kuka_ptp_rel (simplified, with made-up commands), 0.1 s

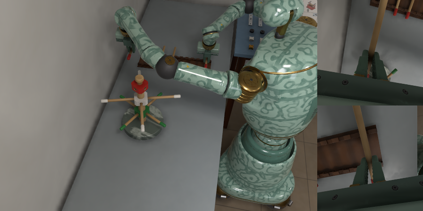R joints 102 13 -97 103 -136 112 111, 471 -32 74, 9 -15 -98, -85 -53 0, 11. L joints 120 38 -89 54 -120 120 -82, 662 331 269, 9 -15 -98, -85 -52 0, 10. Torso joints 197. Base. Camera -200 1074 1232, 43 -46 -77, -74 -67 -1

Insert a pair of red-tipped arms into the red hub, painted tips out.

R: PTP_REL {A1 0.03, A2 -0.13, A3 -0.01, A4 -0.06, A5 0.00, A6 0.06, A7 0.03}
R: GRIP(0.0)
L: PTP_REL {A1 -0.02, A2 0.12, A3 0.02, A4 0.05, A5 0.03, A6 -0.02, A7 -0.05}
L: GRIP(0.0)
SET_base({forward -0.4, left 1.1, turn_left 0.10})
